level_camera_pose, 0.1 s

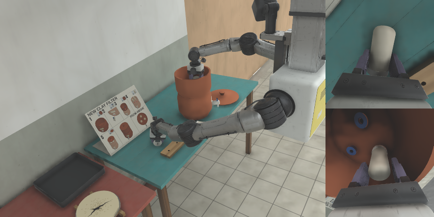R 109 799 1649, 0 100 0, 88 0 -47, 57. L -181 1054 1398, -17 88 44, 98 17 3, 50. Base. Camera 1086, -7 51 86, 99 14 0
R527700662500600500588500453057 L455764599483588544598517503050 B500500500

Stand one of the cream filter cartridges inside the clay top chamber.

R527700662500600500600500506057 L455764599483588544598517503042
